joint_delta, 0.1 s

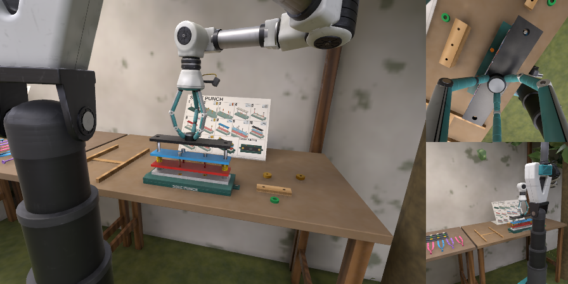R joints 62 63 -77 127 -108 88 76, 336 -208 171, 0 0 -100, -97 23 0, 34, tips 0 -24 199, 20 12 199, -20 12 199. Torso joints 488. Base. Camera -338 -275 351, 96 -1 -29, 0 -100 4

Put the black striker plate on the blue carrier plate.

R493500497498492494500485t500517495i478486492m522485492 B500500500
